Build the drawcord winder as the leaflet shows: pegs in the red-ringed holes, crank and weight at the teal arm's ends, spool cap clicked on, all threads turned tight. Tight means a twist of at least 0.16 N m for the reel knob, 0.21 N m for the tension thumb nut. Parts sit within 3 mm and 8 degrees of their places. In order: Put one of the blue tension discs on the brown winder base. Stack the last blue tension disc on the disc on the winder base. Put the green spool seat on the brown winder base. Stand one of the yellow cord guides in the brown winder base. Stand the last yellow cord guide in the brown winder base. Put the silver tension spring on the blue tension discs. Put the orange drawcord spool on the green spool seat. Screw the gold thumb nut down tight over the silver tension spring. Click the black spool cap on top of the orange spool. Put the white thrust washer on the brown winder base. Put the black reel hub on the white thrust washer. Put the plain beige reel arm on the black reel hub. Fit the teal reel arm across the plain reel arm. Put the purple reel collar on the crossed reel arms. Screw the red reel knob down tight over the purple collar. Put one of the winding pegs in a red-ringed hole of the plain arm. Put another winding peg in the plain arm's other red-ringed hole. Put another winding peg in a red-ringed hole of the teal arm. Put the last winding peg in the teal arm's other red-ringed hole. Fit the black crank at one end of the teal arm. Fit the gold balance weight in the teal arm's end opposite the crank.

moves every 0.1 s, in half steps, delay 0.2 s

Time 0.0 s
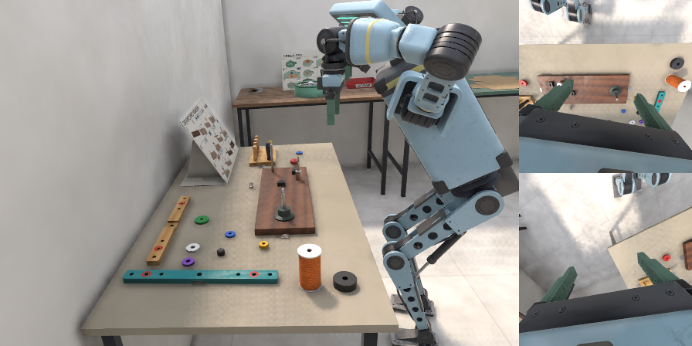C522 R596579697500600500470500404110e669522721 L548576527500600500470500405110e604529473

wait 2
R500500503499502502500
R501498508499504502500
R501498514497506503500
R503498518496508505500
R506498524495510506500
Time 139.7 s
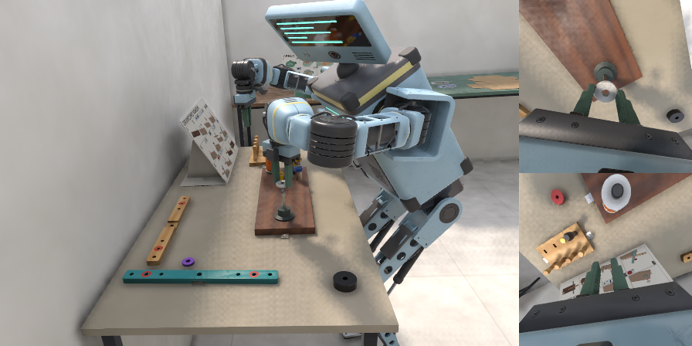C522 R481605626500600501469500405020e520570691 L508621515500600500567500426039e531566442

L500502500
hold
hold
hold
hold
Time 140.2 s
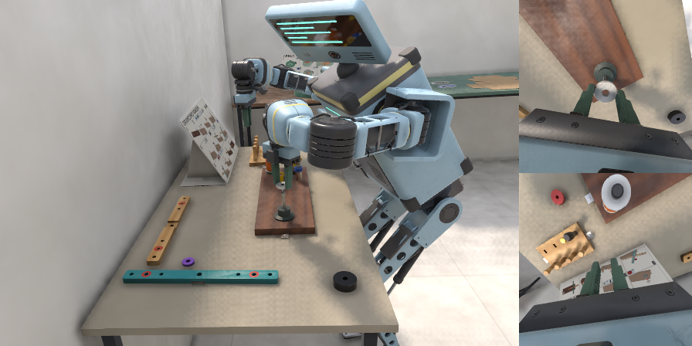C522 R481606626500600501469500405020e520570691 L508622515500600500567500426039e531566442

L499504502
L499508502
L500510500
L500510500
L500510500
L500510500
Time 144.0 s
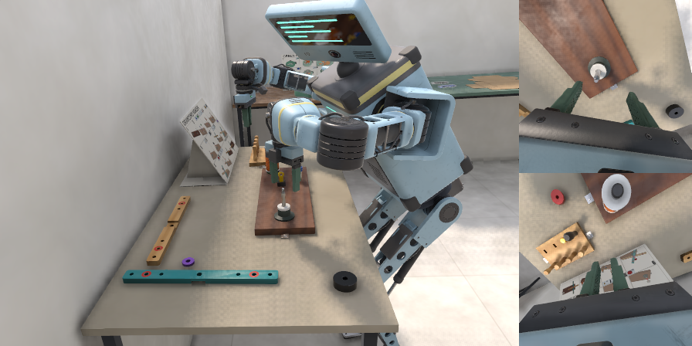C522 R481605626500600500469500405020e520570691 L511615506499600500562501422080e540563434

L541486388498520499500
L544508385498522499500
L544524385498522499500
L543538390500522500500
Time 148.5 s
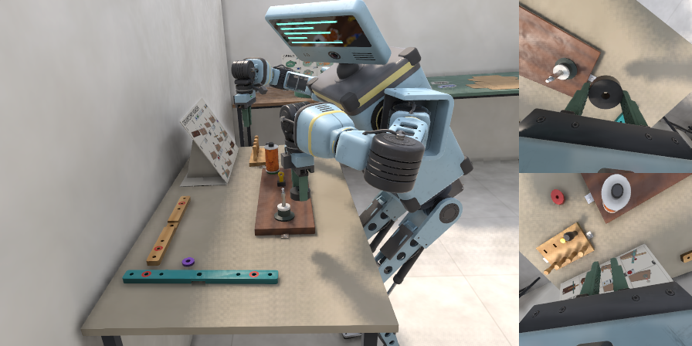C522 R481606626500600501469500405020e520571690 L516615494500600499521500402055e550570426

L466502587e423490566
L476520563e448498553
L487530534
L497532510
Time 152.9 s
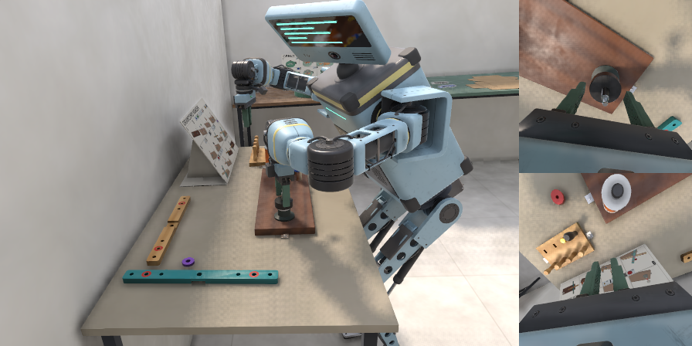C522 R481606626500600501469500405020e520571690 L506629514499600500519500402070e531576441

L445430451498538499500
L431452439498544499500
L422472432499548502500
L419490429499552502500e509496492
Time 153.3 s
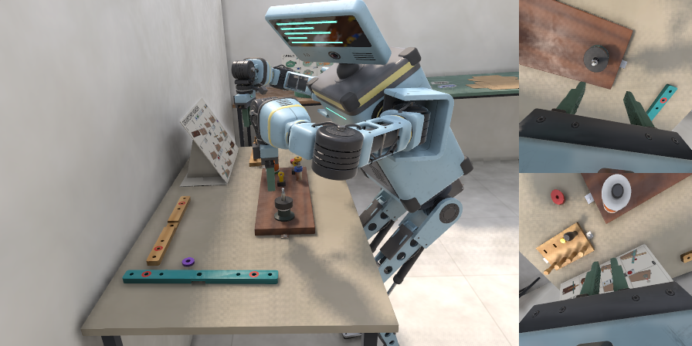C522 R481605626499600501469500405020e520571690 L495614504500600500492500400070e534570438

Re500500500 L419504429500554500500
L419516429500554500500
L419526429499554502500
L417526428497554503500e487508513
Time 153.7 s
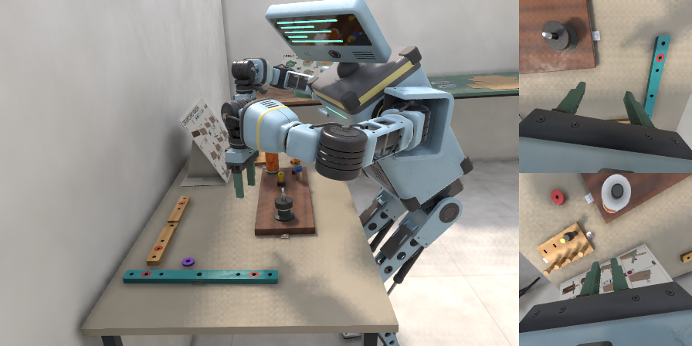C522 R481606626500600501469501405020e520571691 L477614488500600501454501411070e535571438

L419536429499554502500e482506519
L423540433499550502500e473514527
L428544437499546502500e471518531
L442542448499538502500
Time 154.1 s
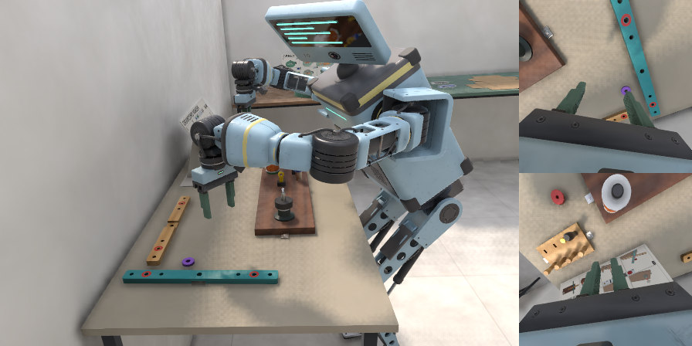C522 R481605626499600501469500405020e520571690 L460621472500600501423501436070e531574442

L459538465497528500500
L475528479496516502500
L490514494497506503500
hold
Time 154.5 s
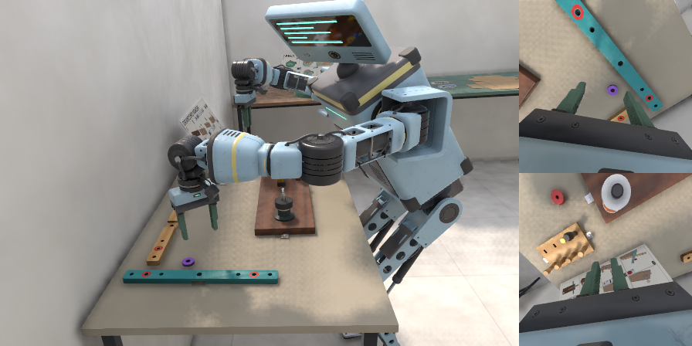C522 R481606626500600501469500405020e520571690 L451628464500600501411501455070e526577447

hold
L500500500500500500500
hold
hold
B500501496
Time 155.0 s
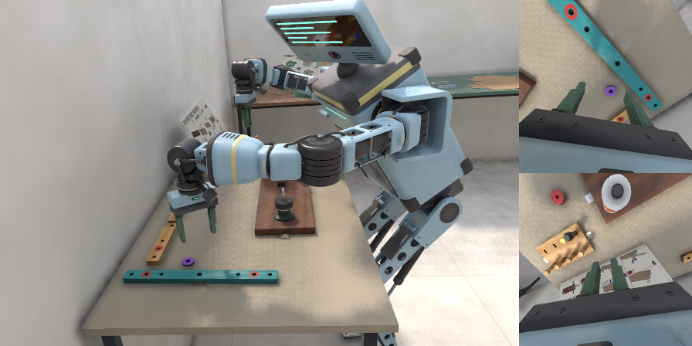C522 R481606626500600501469500405020e520571690 L450629464499600501411500455070e526577447

B500505486
B500512472
B501518458
B501522447
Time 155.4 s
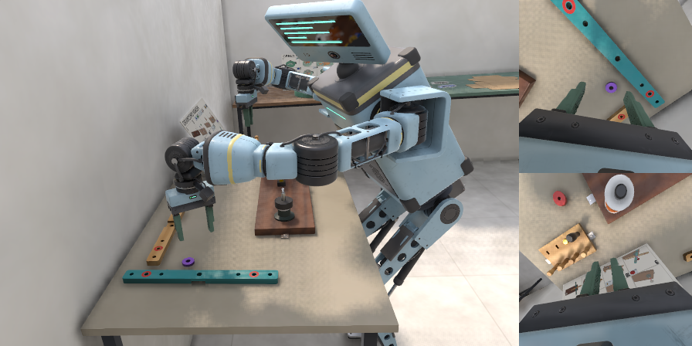C522 R484606629500600500465500406020e526571691 L446628468499600500409500459070e521577448

B501526438
B502528432
B502529428
B502529430
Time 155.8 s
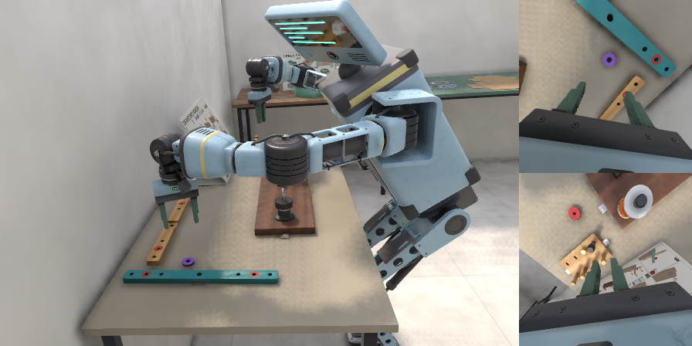C522 R499606638500600501448500414020e552571692 L433628487500600501403500476070e502577453

B502528434
B502525440
B501520450
B501515463
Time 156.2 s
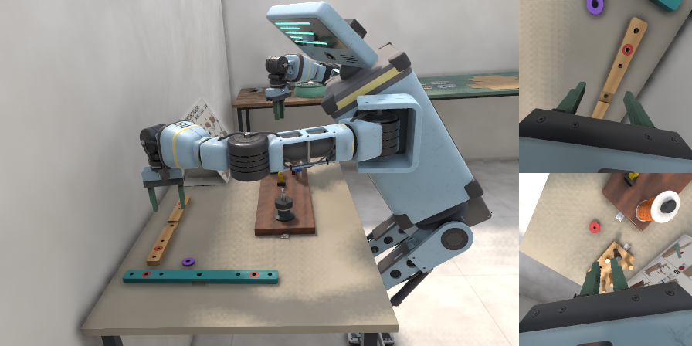C522 R517605644500600501432500427020e580571686 L421629509500600501400500497070e483577463

B501509477
B500504490
hold
hold
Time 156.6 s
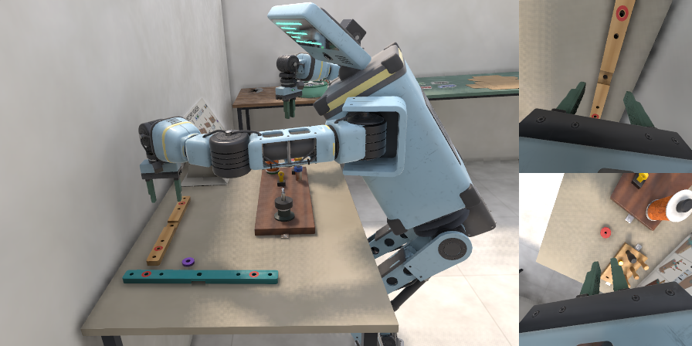C522 R524605646500600501426500432020e590571683 L418629519500600501400500505070e476577468

hold
hold
L499518502500500500490
L498540506500502500500
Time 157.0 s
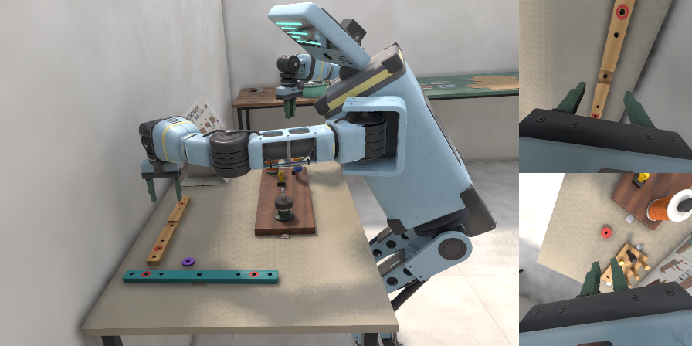C522 R524606646500600501426500432020e590571683 L418629519500600501400500505070e476577468

L498562506
L500574503
L502562501
L500540500500500500500
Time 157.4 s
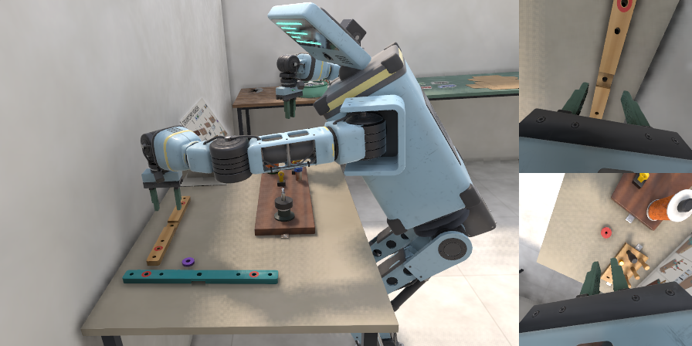C522 R524606646500600501426500432020e590571683 L418641520500600501400500505060e476583469

L500522500
L500512500
L500506500
hold
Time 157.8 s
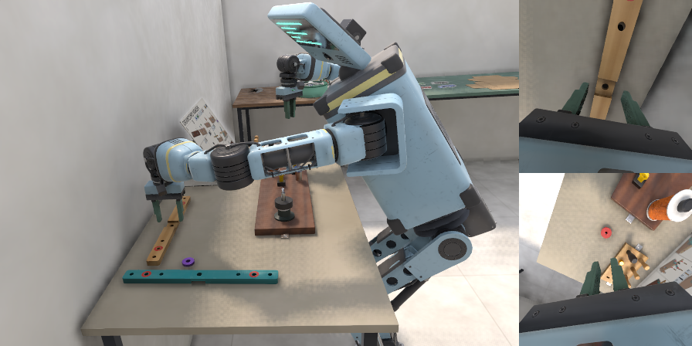C522 R524605646500600501426500432020e590571683 L418647520500600501400500505060e476587470

hold
hold
L500512500
L500524500
L502526501
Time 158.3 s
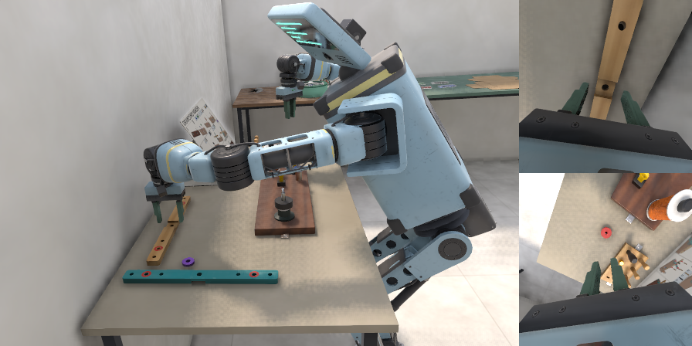C522 R524605646500600501426500432020e590571683 L418648520500600501400500505060e476587470

L502520501
L500512500
hold
L500500500
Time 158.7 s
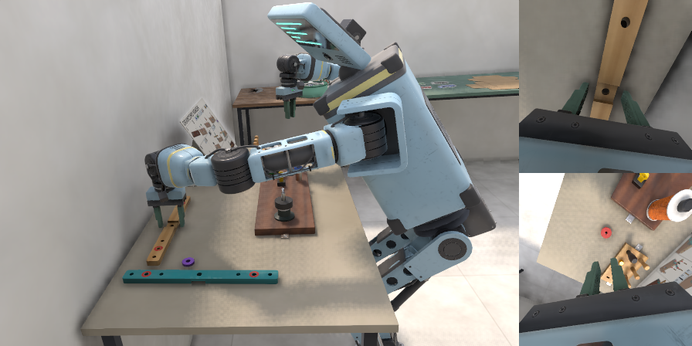C522 R524606646500600501426500432020e590571683 L418653520500600501400500505060e477589471

hold
L500500500500500500460
L500500500500500500460
L500500500500500500460
L500500500500500500460
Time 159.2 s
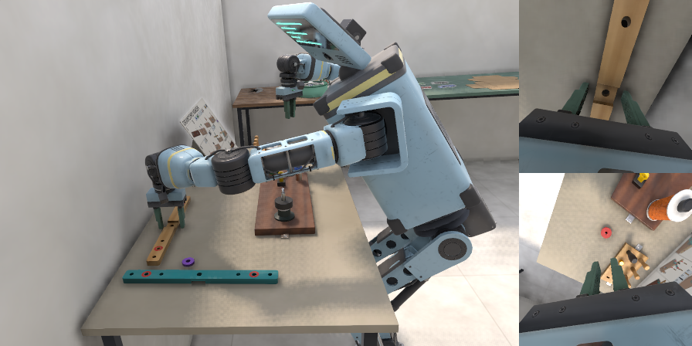C522 R524606646500600501426500432020e590571683 L418653520500600501400500505051e477589471

L500500500500500500490
L500500500500500500490
L500496500500500500490
L502474501e500482494
L506448502e497468487
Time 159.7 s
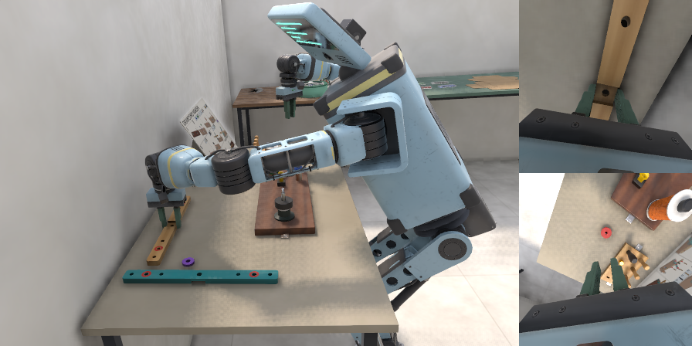C522 R524606646500600501426500432020e590571683 L418653520500600501400500505035e477589471

L526430509e499464476
L551422520e501466467
L574422530e504464464
L591432535
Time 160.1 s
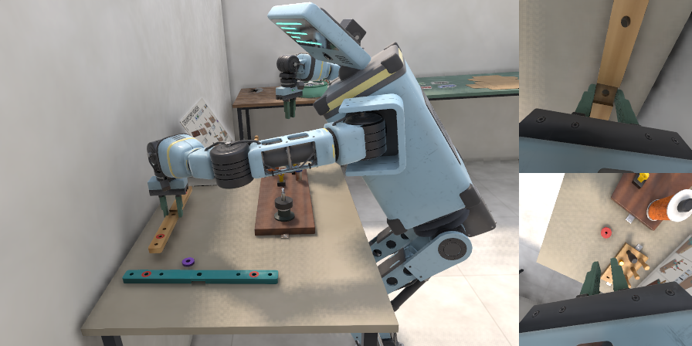C522 R524606646500600501426500432020e590571683 L424639523499600501400499505035e476582466

L600438537
L604444538
L607448540
L609454542e499476507
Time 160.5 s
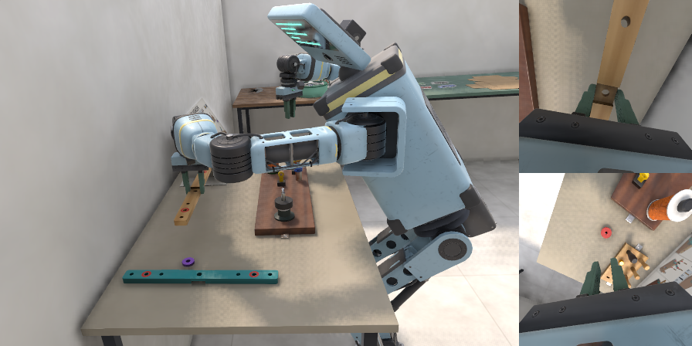C522 R524605646500600501426500432020e590571683 L445625531499600500400499505035e477576461

L604458541
L597464537
L575474529
L553482521
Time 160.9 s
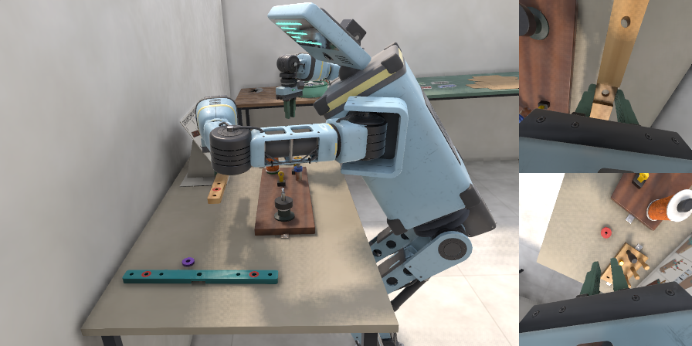C522 R524606646500600501426500432020e590571683 L467616539499600500400499506035e477572463

L528490510
hold
L502500501
hold
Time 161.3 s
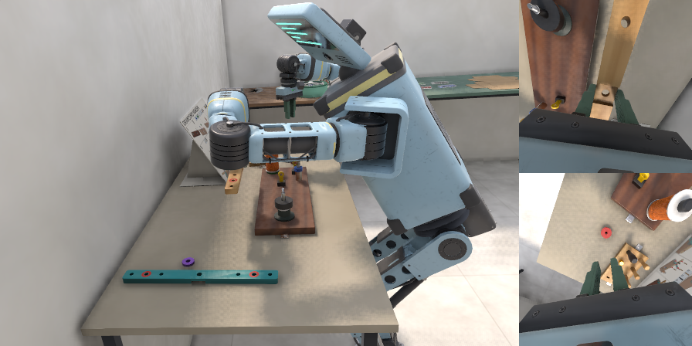C522 R524606646500600501426500432020e590571683 L474614542500600500400500506035e477571466

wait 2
B497501500
B487505500
B473510500
B460515499
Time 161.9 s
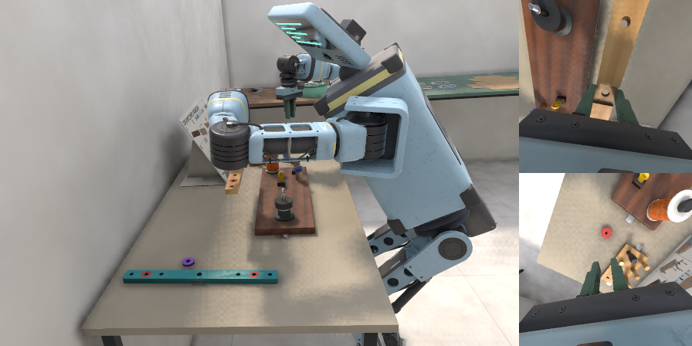C522 R525606645500600500426500432020e592571681 L475614541500600500400500506035e478571464

B451519499
B447521499
B447520499
B453518499
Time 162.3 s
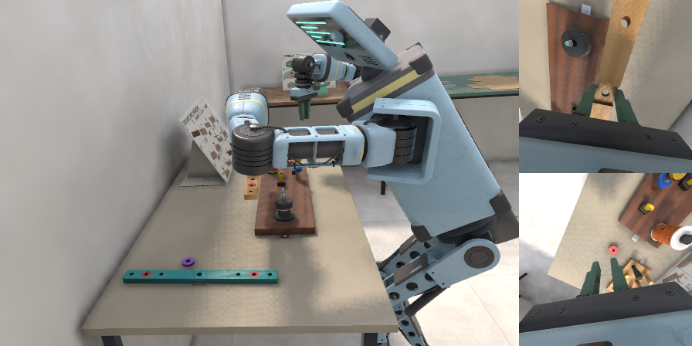C522 R546605629500600501426500432020e609571667 L495614525500600500400500506035e495571451

B461515500
B473511500
B487505500
hold
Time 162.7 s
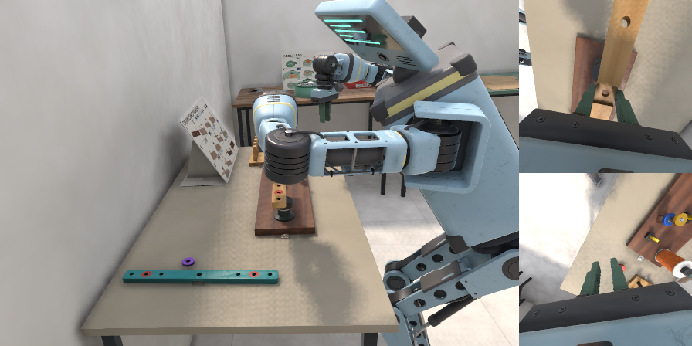C522 R559605618500600501426500433020e624571655 L508614515499600500400499506035e510571439

hold
hold
hold
hold
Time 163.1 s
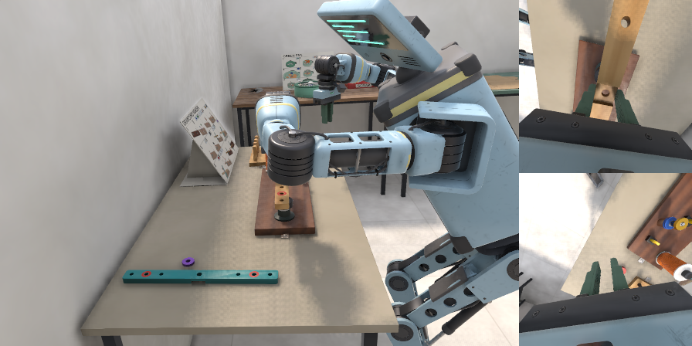C522 R558606619500600501426500433020e624571655 L508614515500600500400500506035e510571439

hold
hold
L499514502
L500526503
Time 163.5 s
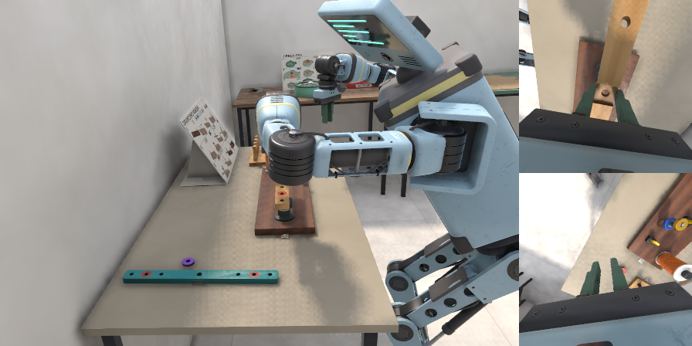C522 R559606619500600501426500433020e625571655 L508614515500600500400500506035e510571439

L500530503
L499524502
L500516500
L500508500
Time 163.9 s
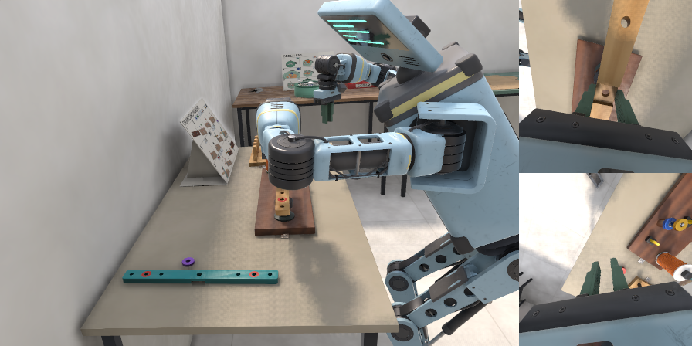C522 R559606618500600501426500433020e625571655 L508620515500600500400500506035e510574439

L500504500
hold
L500500500
hold
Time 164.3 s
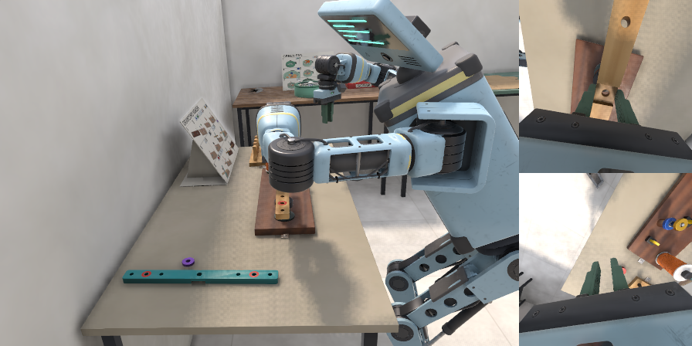C522 R559606618500600501426500433020e625571655 L508621515500600500400500506035e510575439

hold
L502500501
L502502501
L502506501
L500508500
L500510500
L500510500
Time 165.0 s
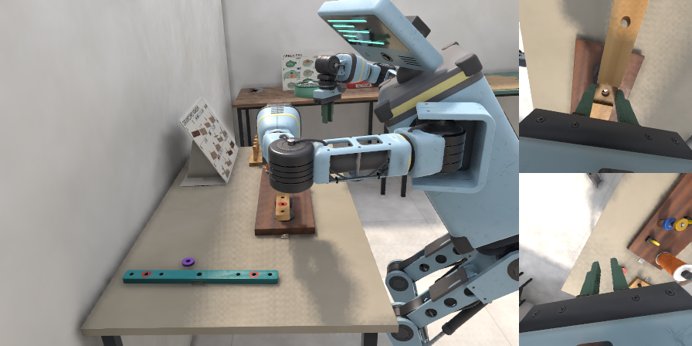C522 R559606618500600501426500433020e625571655 L508623516500600500400500506035e510576439

L500510500
L500510500
L500510500
L500510500
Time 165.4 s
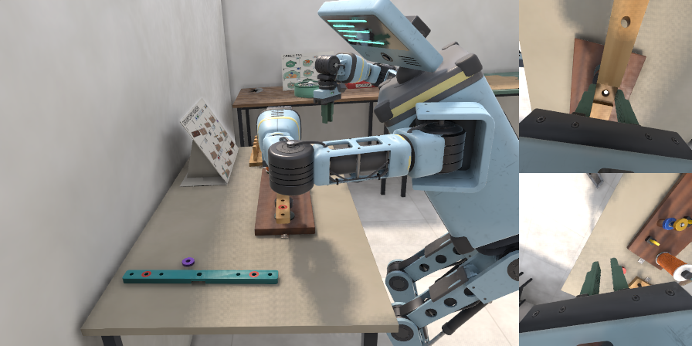C522 R559606618500600501426500433020e625571655 L508625516500600500400500506035e510577439

L500510500
L500510500
L500510500
L500510500
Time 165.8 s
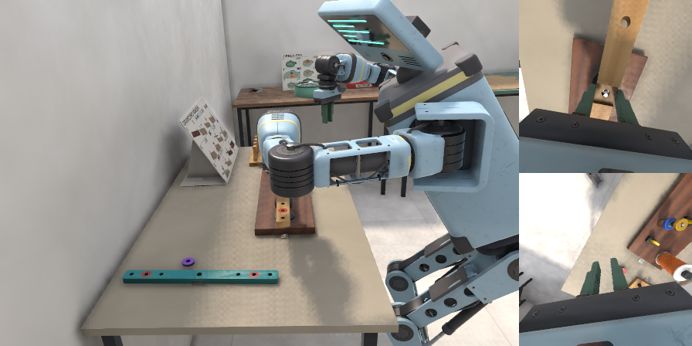C522 R559606618500600501426500433020e625571655 L508627516500600500400500506035e510578439

L500510500
L500510500
L500510500
L500508500
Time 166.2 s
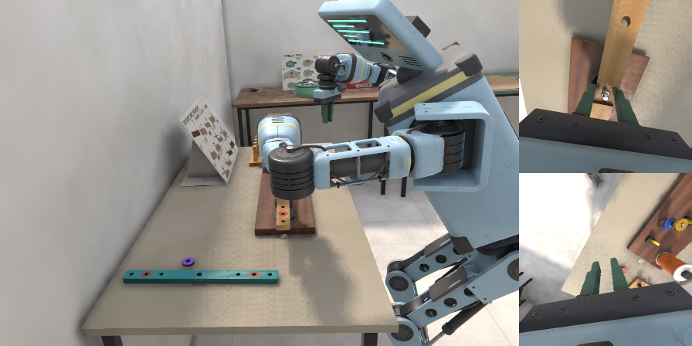C522 R559606618500600501426500433020e625571655 L508630516500600500400500506035e510580439

L500510500
L500510500
L500508500
hold
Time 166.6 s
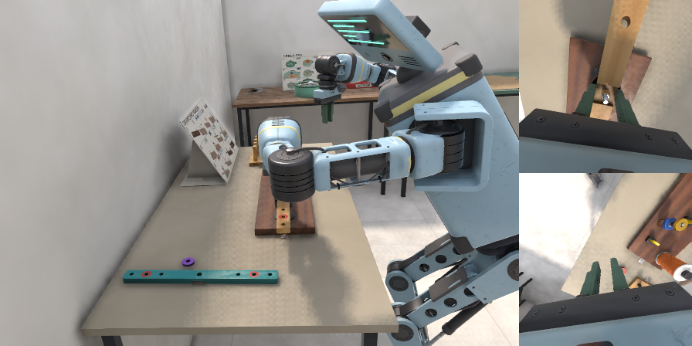C522 R559606618500600501426500433020e625571655 L508632516500600500400500506035e510581439

hold
L501502498500500500525
hold
L500500500
hold
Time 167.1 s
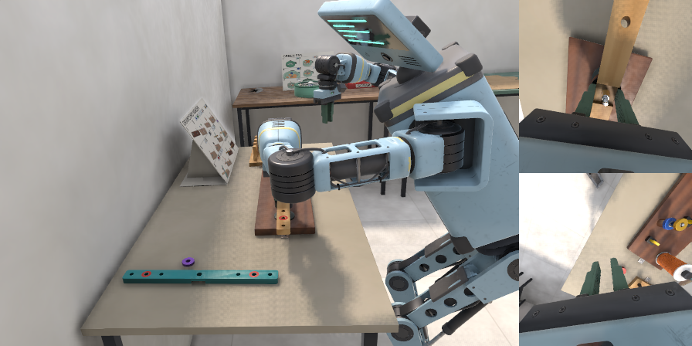C522 R559606618500600501426500433020e625571655 L508633515500600500400500506054e510581439

L500496500
L500476500500498500500e499480504
L495452496500496500500
L483434486500490500500
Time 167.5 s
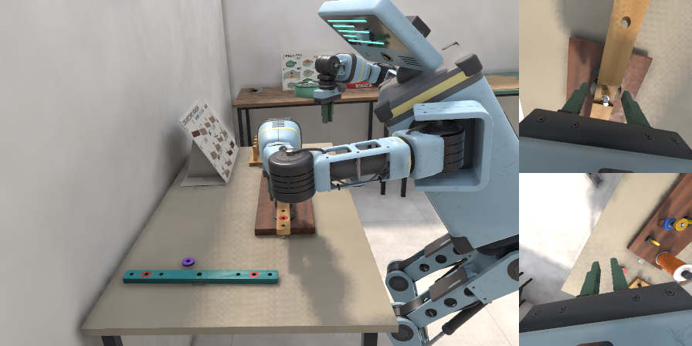C522 R559606618500600501426500433020e625571655 L508632515500600500400500506060e510580439

L468432473500480500500
L449440455500468500500
L432454441498458499500
L423472433498452499500e513482453
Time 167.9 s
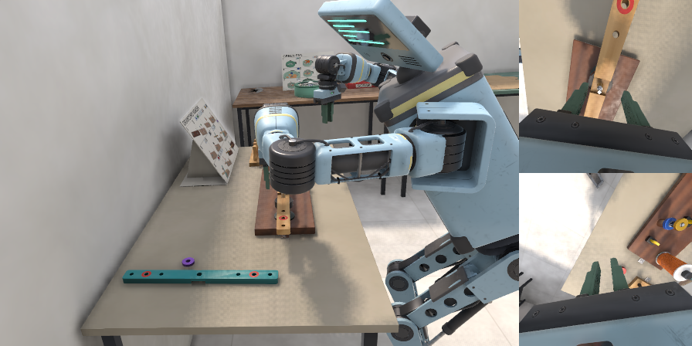C522 R559606618500600501426500433020e625571655 L503618511500600500400500494060e511573434

L420488428500448500500
L418500426500448500500
L420510428499448502500
L420516428499448502500
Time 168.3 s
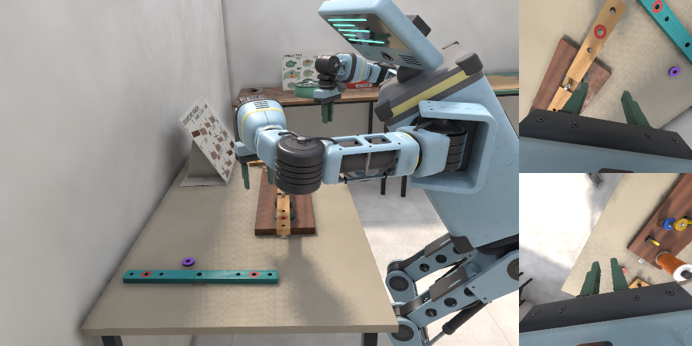C522 R559606618500600501426500433020e625571655 L486613496501600500409501458060e514571424

L420522428499448502500
L420530428500448500500e507506482
L420536428502448501500
L420542430500450503500
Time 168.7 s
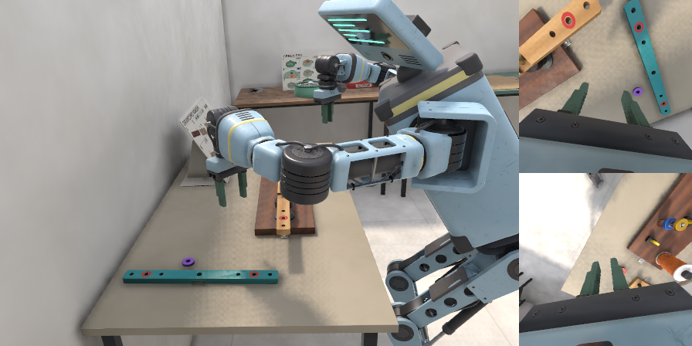C522 R559605618500600501426500433020e625571655 L469617479501600500433501426060e516573419

L423548433499452502500
L426558436499454502500
L432566441499456502500
L446574452499464502500
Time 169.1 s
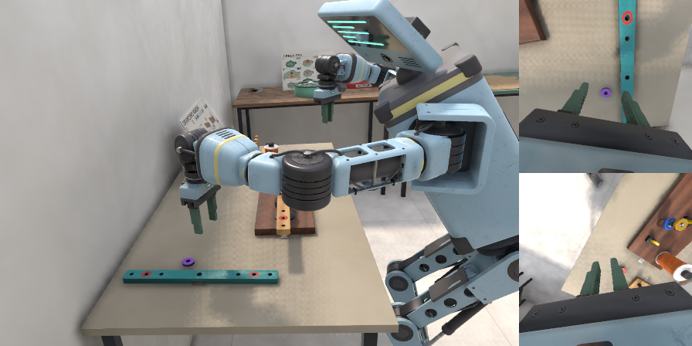C522 R559605618500600501426500433020e624571655 L452627463501600501466501406060e515578421

L461576465500476503500
L479562482500488503500e499524517
L493542496e498512512
L497524503
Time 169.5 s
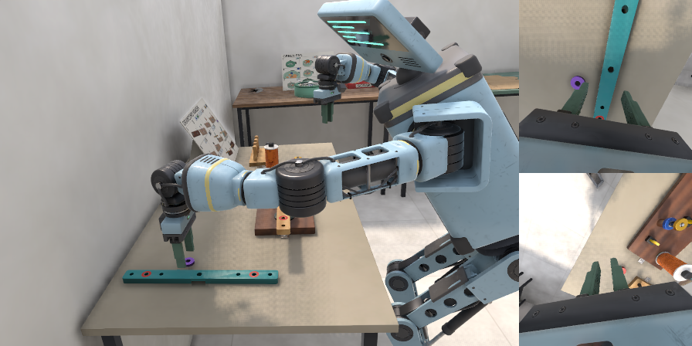C522 R559606618500600501426500433020e625571655 L441643453501600501490501401060e513584427

L502516501
hold
hold
L500500500
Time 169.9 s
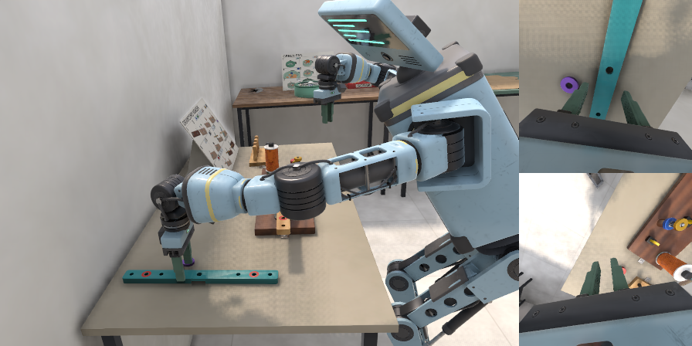C522 R559606618500600501426500433020e625571655 L441647453500600501490501400060e513586427

hold
hold
L499512502
L499524502
L500526503
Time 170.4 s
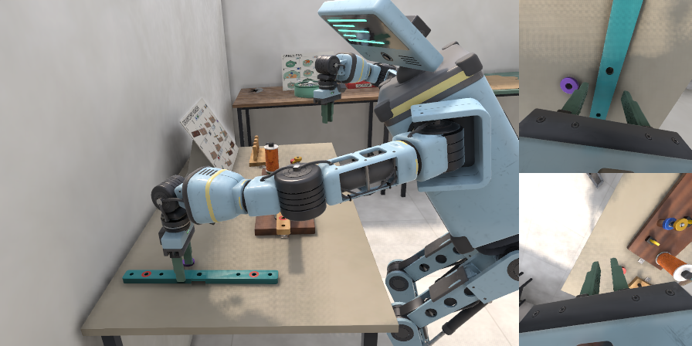C522 R559605618500600501426500433020e625571655 L441648453500600501490501400060e513586428

L500520500
L500512500
hold
hold
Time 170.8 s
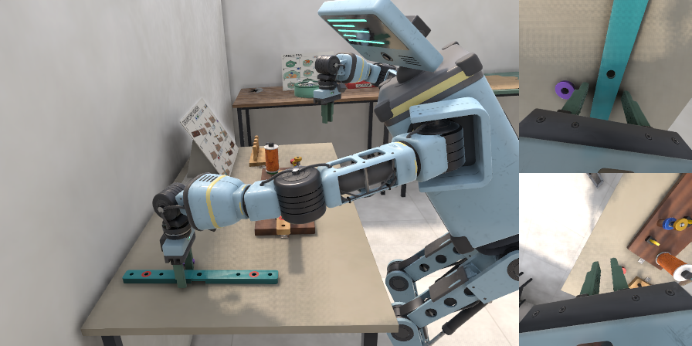C522 R559605618500600501426500433020e625571655 L440653454500600501490501400060e513588429

hold
L500500500500498500460
L500500500500498500460
L500500500500500500460
L500500500500500500460
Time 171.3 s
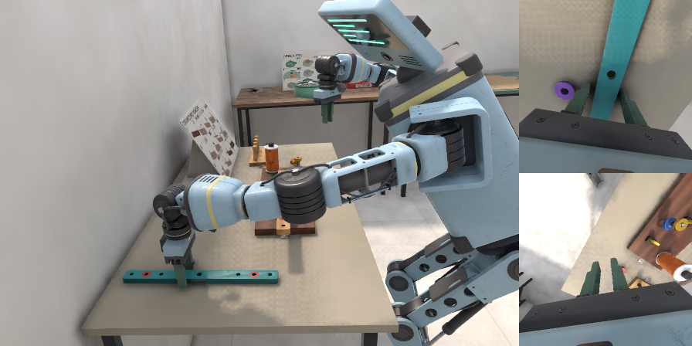C522 R559605618500600501426500433020e625571655 L440653454500600501491501400040e513588429

hold
hold
L500484500
L500456500
L502422504
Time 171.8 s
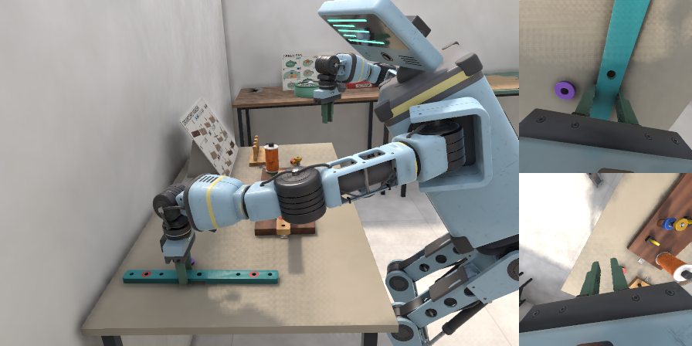C522 R559606618500600501426500433020e625571655 L441653454500600501491501400035e513588428

L508396509
L520386522e504446480
L538390539e504446480
L555406556
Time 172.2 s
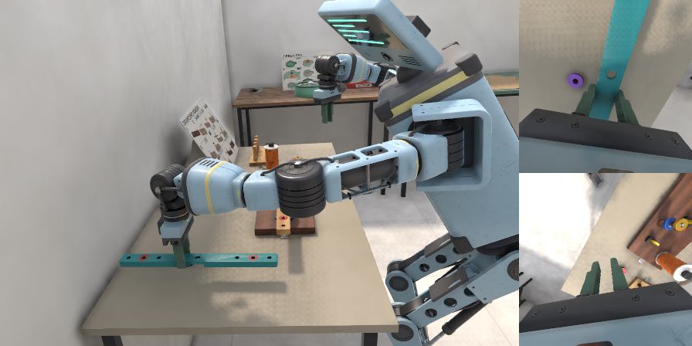C522 R559606618500600501426500433020e625571655 L442634455499600501491501400035e514579424

L566424571500498500500
L575442579
L581456587
L586472590500498497500e496484515
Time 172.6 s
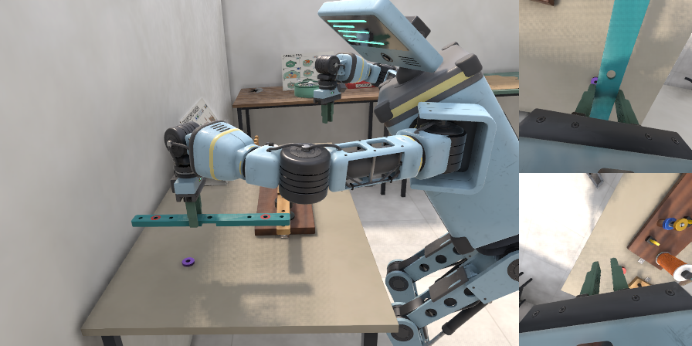C522 R559605618500600501426500433020e625571655 L454615468498600501492500400035e515572421

L589482593e493488520
L589492593e490496531
L589502593e488496539
L588510594501498498500
